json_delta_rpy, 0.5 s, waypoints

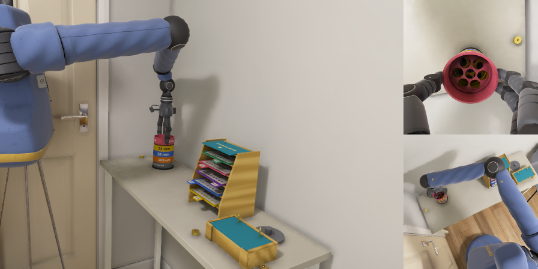R 663 361 156, -1 0 -100, 1 100 0, 97, tips 0 -62 177, 15 58 178, -15 56 178. Base. Camera 330 -1269 541, 30 93 -21, 95 -29 7

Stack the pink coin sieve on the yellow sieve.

{"arm": {"position": {"x": -0.2, "y": 0.0, "z": -10.3}, "grip": 0.54, "thumb": {"thumb_x": 0.0, "thumb_y": 4.5, "thumb_z": 0.5}, "index": {"index_x": 0.0, "index_y": -3.5, "index_z": 0.5}, "middle": {"middle_x": 0.0, "middle_y": -3.0, "middle_z": 0.5}}}
